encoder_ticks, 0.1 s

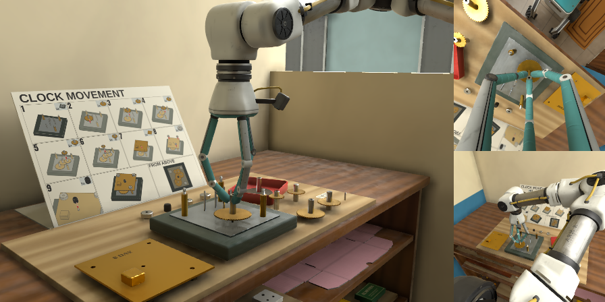R joints 122 21 -110 116 107 -71 -7, 511 22 92, 0 0 -100, -9 100 0, 7, tips 0 -10 200, 9 5 199, -8 5 200. Torso joints 256. Base. Camera 31 577 320, 65 -73 -20, -75 -67 0
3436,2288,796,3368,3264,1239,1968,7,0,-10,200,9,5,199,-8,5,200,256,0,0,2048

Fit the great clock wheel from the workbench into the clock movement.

3429,2288,791,3369,3255,1244,1972,0,0,-2,197,1,0,195,1,-3,196,256,0,0,2048
